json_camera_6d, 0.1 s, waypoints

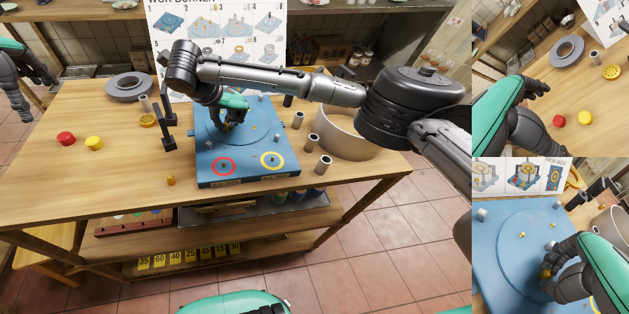R -28 -83 534, -5 64 77, 73 -50 46, 9, tips 14 34 124, 25 57 125, 5 58 125, -10 43 56, -22 42 51. L -380 -118 392, -3 63 78, 18 77 -61, 96, tips 15 12 123, 21 -106 124, 4 -106 125, -13 -107 122, -28 -104 102. Base. Head -10 42. Camera 422, 3 -63 -78
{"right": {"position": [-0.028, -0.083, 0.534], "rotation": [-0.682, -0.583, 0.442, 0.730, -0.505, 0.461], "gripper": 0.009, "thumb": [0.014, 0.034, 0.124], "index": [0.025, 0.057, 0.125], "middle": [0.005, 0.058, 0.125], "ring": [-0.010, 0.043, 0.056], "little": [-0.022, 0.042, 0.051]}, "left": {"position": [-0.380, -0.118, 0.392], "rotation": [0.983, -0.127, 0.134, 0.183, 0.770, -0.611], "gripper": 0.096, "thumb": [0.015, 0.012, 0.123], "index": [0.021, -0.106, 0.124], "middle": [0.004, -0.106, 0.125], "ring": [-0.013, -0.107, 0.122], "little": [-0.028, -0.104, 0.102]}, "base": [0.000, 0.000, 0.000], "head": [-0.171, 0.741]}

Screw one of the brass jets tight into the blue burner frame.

{"right": {"position": [-0.027, -0.082, 0.535], "rotation": [-0.069, -0.770, 0.634, 0.997, -0.031, 0.071], "gripper": 0.000, "thumb": [0.017, 0.058, 0.114], "index": [0.022, 0.049, 0.122], "middle": [0.005, 0.045, 0.119], "ring": [-0.010, 0.043, 0.056], "little": [-0.021, 0.041, 0.051]}, "left": {"position": [-0.381, -0.117, 0.392], "rotation": [0.986, -0.115, 0.125, 0.167, 0.771, -0.615], "gripper": 0.096, "thumb": [0.015, 0.012, 0.123], "index": [0.021, -0.106, 0.124], "middle": [0.004, -0.106, 0.125], "ring": [-0.013, -0.107, 0.122], "little": [-0.028, -0.104, 0.102]}, "base": [0.000, 0.000, 0.000], "head": [-0.171, 0.741]}
